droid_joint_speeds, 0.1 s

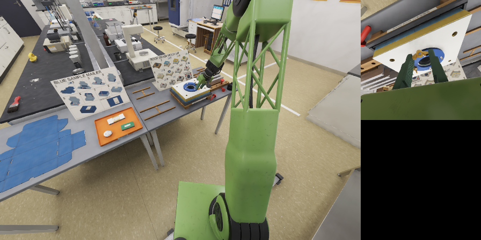R joints -4 35 108 42 27 116, 867 131 140, 24 32 -92, -55 82 15, 35. Torso joints 586. Base. Head 5 49. Camera 18 202 704, 66 6 -75, 9 -100 0

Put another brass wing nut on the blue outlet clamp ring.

[-0.09, 0.20, -0.56, -1.03, 0.82, 1.10, 0.71, -0.001, 0.000, 0.000, 0.00, 0.00, 0.00]
